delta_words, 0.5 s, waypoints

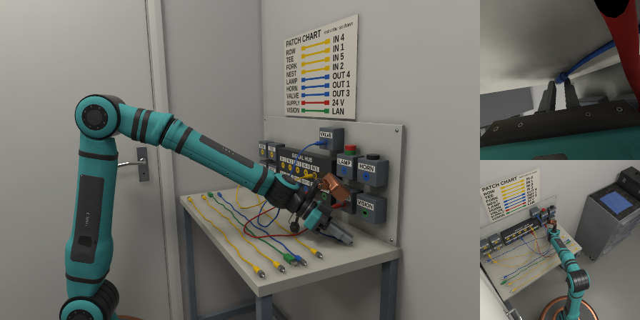R 287 387 871, 78 54 -32, 40 -4 92, 17. Camera 406, -1 18 98, 100 3 0

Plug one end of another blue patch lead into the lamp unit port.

R down 2 tipaway 0 open 19
